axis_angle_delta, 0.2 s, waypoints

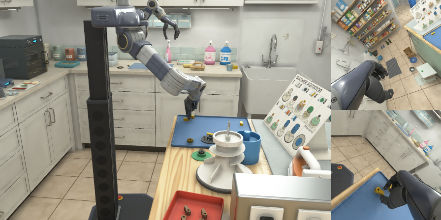R 365 -26 32, 0 -1 -100, -14 99 -1, 7, tips 15 31 124, 15 63 125, 6 44 74, -10 40 66, -21 39 59. L 281 422 406, 0 0 -100, -100 0 0, 40, tips 15 -19 124, 21 -74 125, 4 -75 125, -12 -75 122, -27 -77 109. Base. Camera 211 -1601 635, 2 94 -34, 100 -2 0

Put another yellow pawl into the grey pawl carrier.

right position: 0.0 -0.1 -1.0; rotation: -0.01 0.20 -0.98 0.3; gripper: 0.2; thumb: 0.0 0.5 0.0; index: 0.0 -0.3 0.0; middle: 0.0 0.0 0.0; ring: 0.0 0.0 0.0; little: 0.0 0.0 0.0
left position: 0.0 0.0 0.0; gripper: 4.0; thumb: 0.0 0.0 0.0; index: 0.0 0.1 0.0; middle: 0.0 -0.1 0.0; ring: 0.0 0.0 0.0; little: 0.0 0.0 0.0
base: 0.0 0.0 0.0
